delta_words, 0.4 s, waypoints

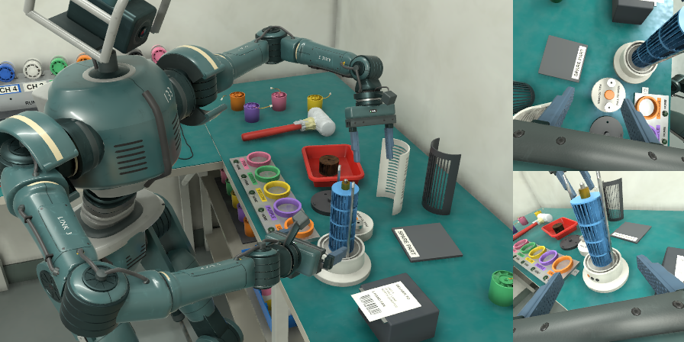R 108 723 912, 53 36 77, 82 0 -57, 110. L 267 669 1173, 8 89 -45, -99 0 -16, 71. Base. Camera 871, -1 52 86, 100 2 0

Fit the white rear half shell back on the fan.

R right 0 L right 73 up 25 away 60 tipaway 21 ccw 4 tipleft 5 close 8
